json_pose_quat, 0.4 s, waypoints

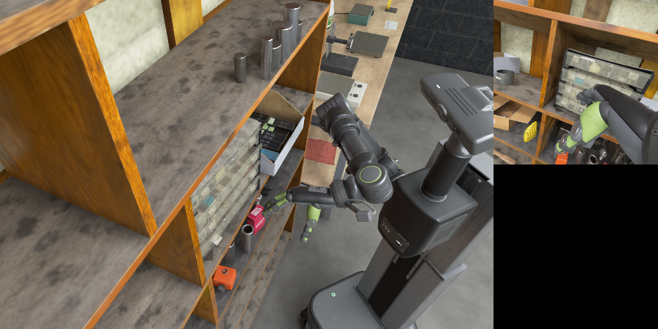R 476 -45 138, 56 11 -82, 58 -76 30, 83, tips 16 -2 113, 25 100 110, 7 102 114, -11 102 110, -29 98 91. Camera 738 327 800, -28 -63 -72, -91 41 0
{"arm": {"position": [0.476, -0.045, 0.138], "rotation": [0.051, 0.889, 0.346, 0.296], "gripper": 0.083, "thumb": [0.016, -0.002, 0.113], "index": [0.025, 0.100, 0.110], "middle": [0.007, 0.102, 0.114], "ring": [-0.011, 0.102, 0.110], "little": [-0.029, 0.098, 0.091]}}

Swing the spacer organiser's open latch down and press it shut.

{"arm": {"position": [0.551, -0.025, 0.054], "rotation": [0.233, 0.918, 0.217, 0.236]}}
